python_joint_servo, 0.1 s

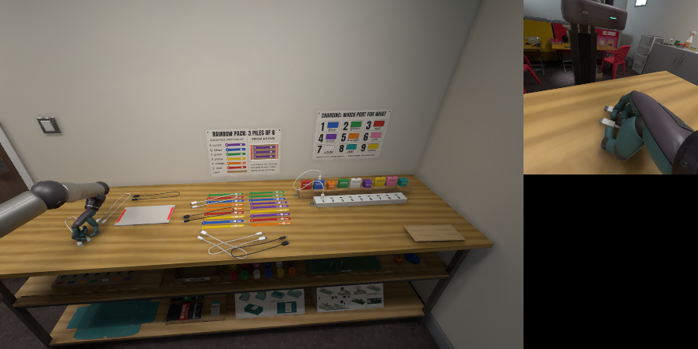R joints 20 90 40 43 -31 109 -122, 506 -64 2, -42 -30 -86, -74 65 14, 7, tips 18 31 106, 18 63 108, 7 43 74, -10 40 66, -22 39 60. Torso joints 721. Base. Camera -288 -843 823, 85 -1 -52, -1 -100 0
arm.servo_j([0.353, 1.570, 0.705, 0.743, -0.536, 1.905, -2.127])
arm.gripper.move(0.007)
arm.move_thumb(0.018, 0.031, 0.106)
arm.move_index(0.018, 0.063, 0.108)
arm.move_middle(0.007, 0.043, 0.074)
arm.move_ring(-0.010, 0.040, 0.066)
arm.move_little(-0.022, 0.039, 0.060)
torso.move(0.721)
base.move(0.000, 0.000, 0.000)

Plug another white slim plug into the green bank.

arm.servo_j([0.317, 1.561, 0.679, 0.730, -0.610, 1.903, -2.219])
arm.move_index(0.018, 0.063, 0.107)
arm.move_little(-0.021, 0.039, 0.060)
